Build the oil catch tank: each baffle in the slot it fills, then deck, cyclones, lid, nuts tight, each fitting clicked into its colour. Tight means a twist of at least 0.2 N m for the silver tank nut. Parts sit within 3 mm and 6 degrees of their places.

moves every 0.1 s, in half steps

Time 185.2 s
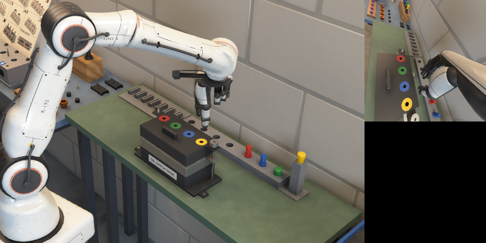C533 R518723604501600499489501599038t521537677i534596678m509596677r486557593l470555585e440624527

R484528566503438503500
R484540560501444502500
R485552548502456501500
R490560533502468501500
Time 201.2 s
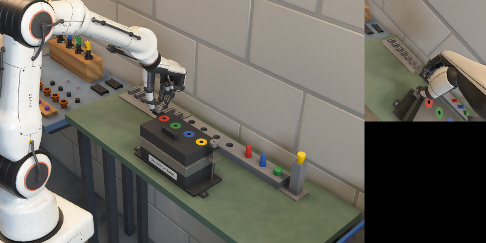C533 R485727631499600500555501584036t526536677i534593678m509593678r486557594l469555584e417617525

R545498503t496511498
R540498479t493506499
R524500461t492500500
R501498456t496497500
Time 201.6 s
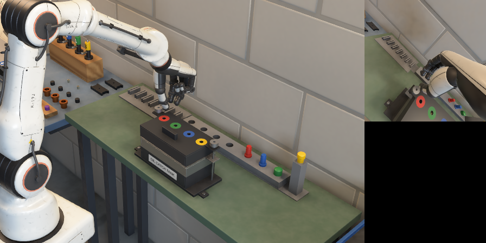C533 R492727628499600500554500584025t521547675i534593678m509593678r486557594l469555584e419617526

R481500461t498495501
R467498479t500493501
R461498499t502494501
R464498516t505495501
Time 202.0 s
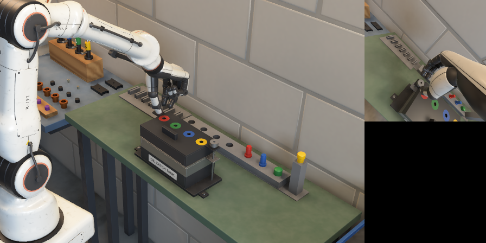C533 R486727623500600500554500584035t514537676i534593678m509593678r486557594l469555584e415616521

R474498532t508499501
R496498541t508503500
R517498539t506507499
R535498523t502510499
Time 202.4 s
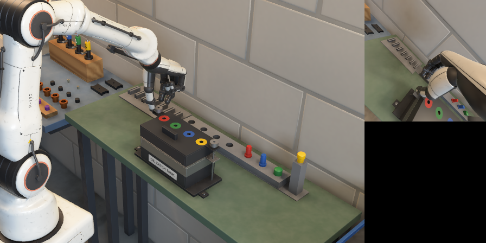C533 R485727631499600500554501584039t527533677i534593678m509593678r486557594l469555584e417617525

R543498505t498511499
R539498481t494509499
R526498462t490502499
R503500455t492497500
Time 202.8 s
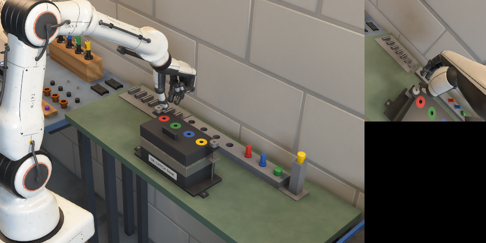C533 R492727627500600500554500584024t522548675i534593678m509593678r486557594l469555584e419617526

R481500459t495493501
R467500479t498492502
R461500499t501493501
R463500518t504494501
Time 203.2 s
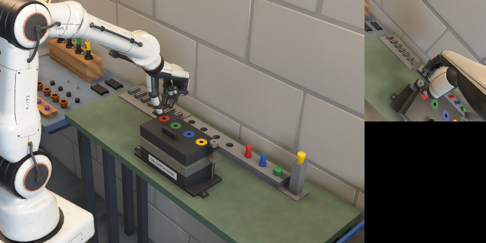C533 R486727623500600500554500584035t513537676i534593678m509593678r486557594l469555584e415616521

R472498531t509497501
R494498540t508503500
R516498538t507508500
R535498523t503511499
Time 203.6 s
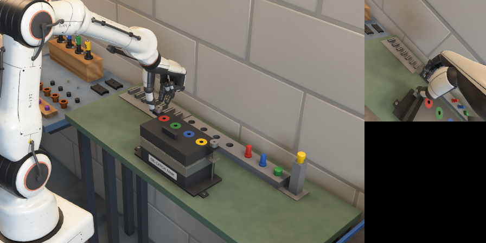C533 R485727631499600500554501584039t527533678i534593678m509593678r486557594l469555584e417617525

R545496503t499510499
R541496481t493511498
R531498466t490511498
R511500455t483504499
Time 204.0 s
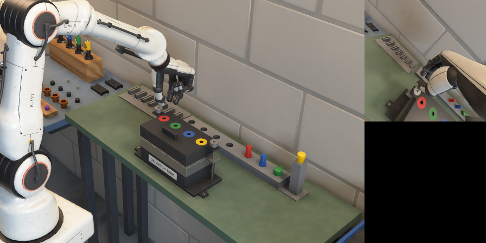C533 R492726628500600500555500583021t528551674i534593678m509593678r486557594l469555584e419617526

R486502456t484494501
R466500473t490489502
R459500492t496489502
R466500494t501491502
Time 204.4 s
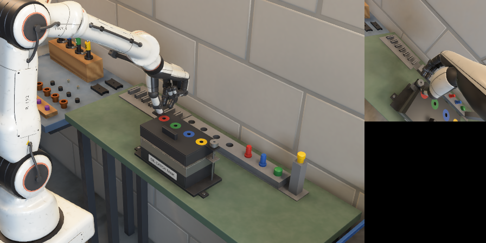C533 R486727623500600500554500584032t512540676i534593678m509593678r486557594l469555584e415616521

R479498487t506495501
R489496488t506499501
Rt505501500
R501498498
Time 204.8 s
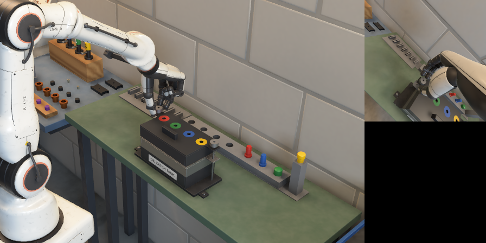C533 R484726621500600500554500584033t520539677i534593678m509593678r486557594l469555584e412615518

hold
Rt501501500
hold
Rt500503500i500497500m500497500
R499500498t500505500i500495500m500495500
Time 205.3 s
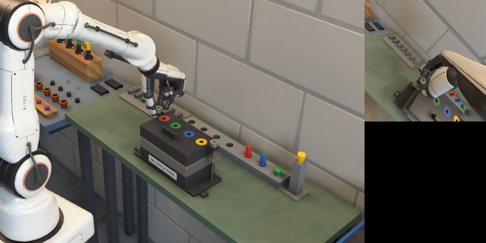C533 R484727621500600500554500584029t521541677i534591678m509591678r486557594l469555584e413615519

R497502497t500505500i500495500m500494500
Rt500504500i500495500m500494500
Rt500504500i500495500m500494500
Rt500504500i500495500m500499500
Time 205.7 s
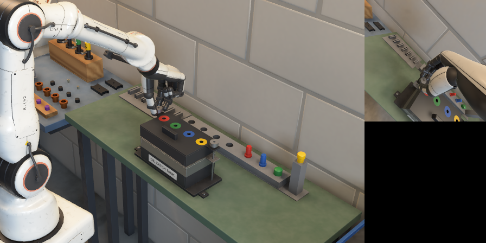C533 R484727621500600500554500584019t521546677i534586678m509586679r486557594l469555584e412615519

R499500498499502502500t500506498i499497499m499496498r500500499
R499500498499512502500t502520493i498490496m499489495r500500496l501501497
R499500498500524500500t504532487i497484493m499482491l501501496
R497500497500532500500t504535486i497482493m499481491r500500496
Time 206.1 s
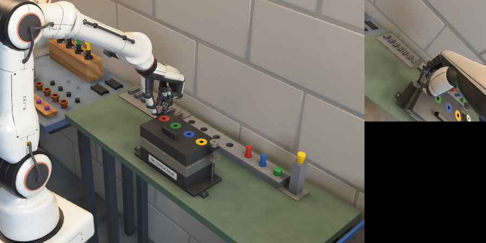C533 R483727621499600500564500577015t521549676i534584677m509585678r486557590l470556581e412615518

R496498499500534500500t505536485m499481491r500500496l501501496
R498498499498534499500t506535486r500500496
R498498499498538499500r500501496l501501497
R498498499498542499500i496483493r500501496l500501497
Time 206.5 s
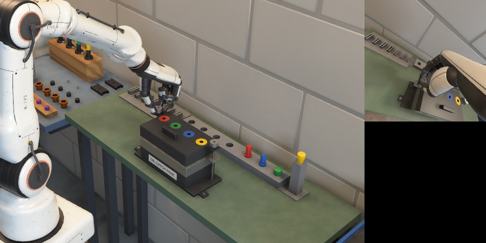C533 R483727621499600500583501556013t518550675i534584677m509585678r486558586l470557577e411615519

R498498499498550499500
R501498498498560499500t510533486i496483494m499480491r499501496l500501497
R501498498498566499500
R501498498498568499500
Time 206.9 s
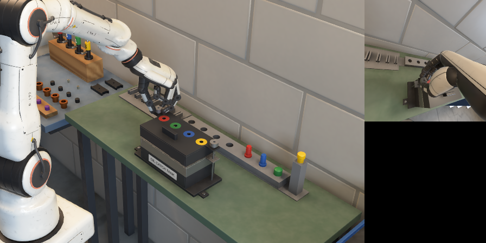C533 R483727621499600501599501513012t516550675i534583677m509585678r486559581l469558573e413616525

R501498498498566499500t512533486r500502498l500501499
R501498498498560499500t512531488i496485494m498481491l500501499
R501498498498546501500t513525491i497489496m498484493r500502498l500501499
R501498496t513529489i497487495m499482492
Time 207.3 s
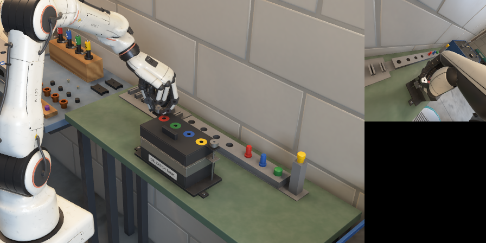C533 R483727622500600501597500475013t517550675i534582677m508585678r486561580l469560572e416619536

Rt514532487i496485494m499481491
Rt514534486i496484494m499480490
R500498494500502500500
hold
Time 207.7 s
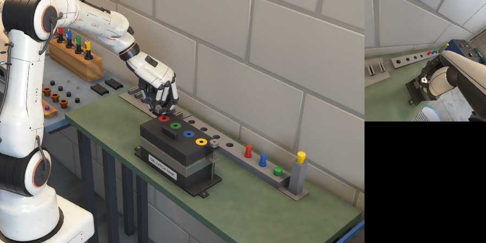C533 R483727622500600501597500475012t517550675i535582677m508585678r486561579l469560572e416619537

Ri496484493
R501498496499514502500
R501498496499536502500
R501498496499550502500t515534485
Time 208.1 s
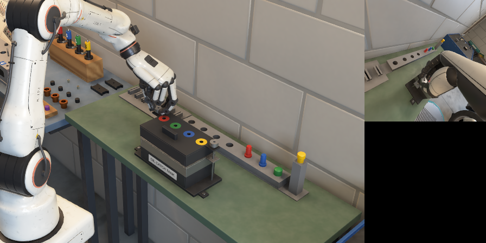C533 R483727622500600501591501459012t517550675i535582677m508585678r486561579l469560572e417621540

R501498496500556500500
R501498496500544500500
R501498496499522502500
hold
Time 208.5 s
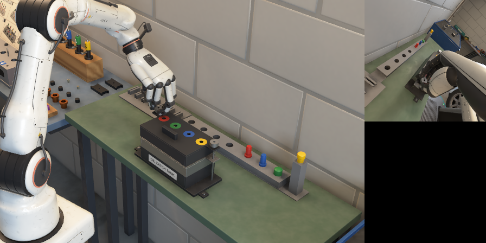C533 R483727622500600501578501438012t517550675i535582677m508585678r486561579l469560572e420624548

hold
R502498494499526502500t516535485
R502498494499548502500
R502498494500558500500
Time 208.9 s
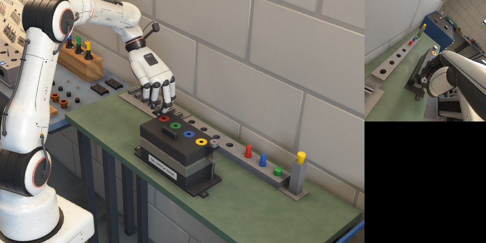C533 R483727622500600501567501426012t517550675i535581677m508585678r486561579l469560572e422627552

R502498494500554500500
R502498494499534502500t518535485i495484493m500480490
R502498494499514502500
hold
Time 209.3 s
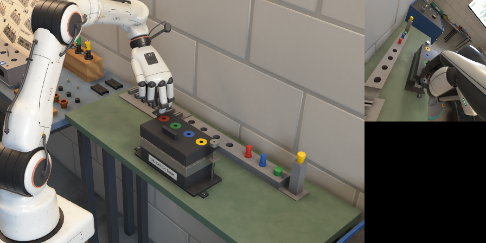C533 R484727622500600501547501412013t516549675i534581676m508586678r486561579l469560572e425631557

hold
Rt511519494i498492497m500489495
Rt500501500i500499500m500499500
Rt500499500i500501500m500501500
Rt501499500i499502500m500501500
Rt502499500i499502500m500502500
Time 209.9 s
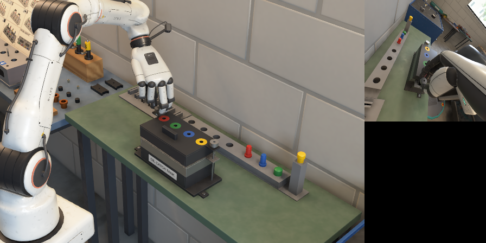C533 R484727622500600501546501411018t515546676i535584677m509587678r486561579l469560572e426631557

Rt501499500i500502500m500503500
Rt503492500i500509500m500507500r500498505l501497503
Rt505491501i500511501l500498504
Rt505494501i499507501r500496506l501497508
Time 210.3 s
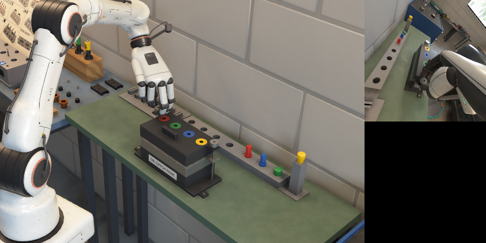C533 R484727622500600501546501411032t518539676i534592677m509593678r486559583l469557575e426631557

Rt503499501r500499508l500499505
Rt501501500r500499506
Rr500501505l501500502
Rr500500503l501500502
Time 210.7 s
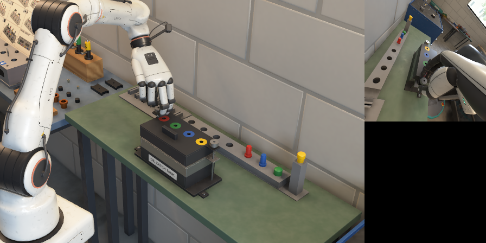C533 R484727622500600501546501411035t521539677i534594678m509594678r486557591l469556580e426631557

Rr500500503l501500502
Rl500500503
hold
Rl500499502
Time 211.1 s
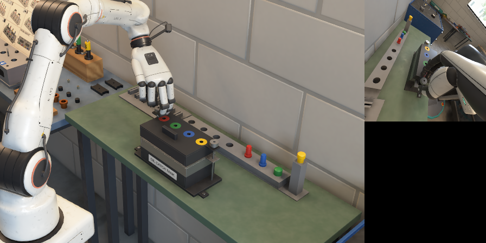C533 R484727622500600501546501411035t521539676i534594678m509594678r486557594l469556584e426631557

Rl501499501
hold
R499492498
R499480498
R501466496
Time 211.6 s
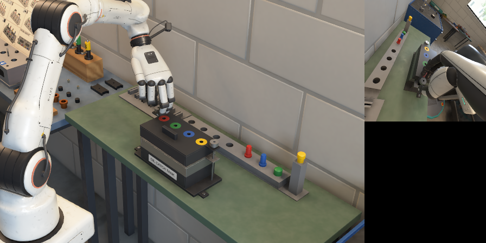C533 R484726622500600501546501411035t521539676i534594678m509594678r486557594l470555585e425631557

R504456495500496500500
R507458490500488500500t500502500i500499500m500498500
R515474479500478500500t501507499i500497500m500496499r500500498l500501498
R524488468500464500500t500502500i500499500m500498500r500500499l500500499
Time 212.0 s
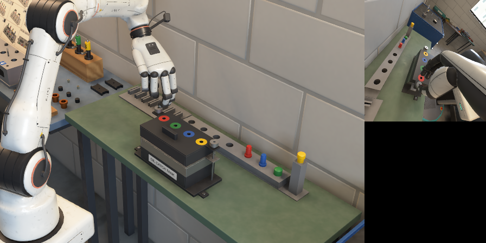C533 R485718620500600501552501414033t521540676i534594678m509593678r486557594l470555585e424628552

R536496459500450500500t500499500m500501500r499500500l500500501
R542498450500440500500r500500501l500500501
R544498444500434500500
R545498442502432499500
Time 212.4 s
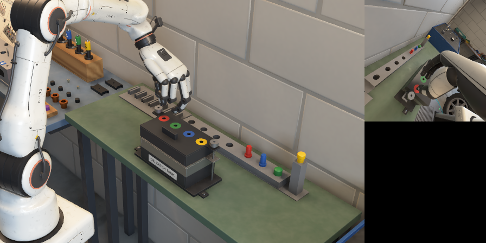C533 R493718612498600500581501441031t521540676i534593678m509593678r486557594l470556585e419620536

R544498444502432499500
R544500444501434496500
R546500445501434496500
R543498448502438499500
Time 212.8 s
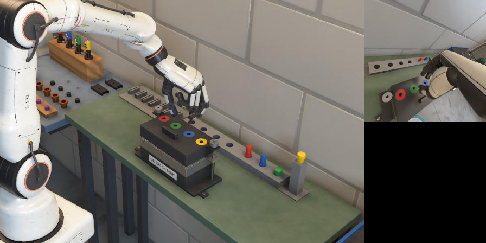C533 R504718599498600499600502496032t521540676i534593678m509593678r486557594l470556585e413615520

R537498455502448499500
R531498461503454497500
R527498466503460497500
R526498468503466497500
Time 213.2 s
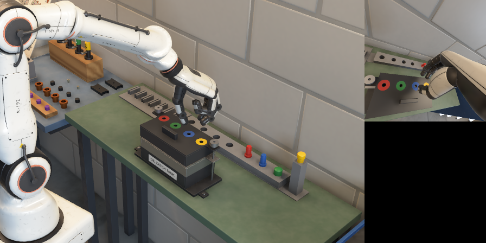C533 R512718590498600500595502532032t521540676i534593678m509593678r486557594l470556585e409615513

R523500472502470499500
R523500473501472498500
R522498475501472498500
R520500475500470500500
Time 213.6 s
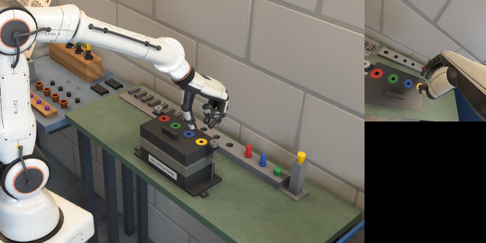C533 R517718585499600500585501553032t521540676i534593678m509593678r486557594l470556585e410615513

R521500473502470501500
R522500475502472501500
R522498475500472500500
R521502473500468500500
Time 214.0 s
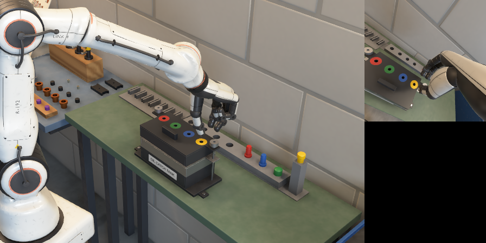C533 R521718580499600500571501571032t521540676i534593678m509593678r486557594l470556585e415615514

R523504472502464499500
R520516477502472501500
R510530486500484500500
R504536495
